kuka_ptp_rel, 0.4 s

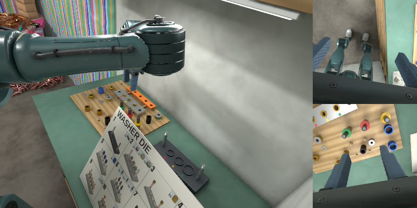R joints 53 104 -65 106 -83 74 -105, 314 -535 232, 6 2 -100, -95 -29 -7, 50. L joints 116 8 -92 75 114 -98 68, 457 -15 438, 0 0 -100, 0 -100 0, 110. Torso joints 487. Base. Camera -308 -421 637, 74 -28 -62, -26 -96 12

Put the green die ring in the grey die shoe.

R: PTP_REL {A1 15.82, A2 -2.96, A3 -18.30, A4 -5.77, A5 -3.87, A6 -0.36, A7 2.34}
L: PTP_REL {A1 0.01, A2 -0.02, A3 0.01, A4 -0.08, A5 0.01, A6 -0.04, A7 -0.05}
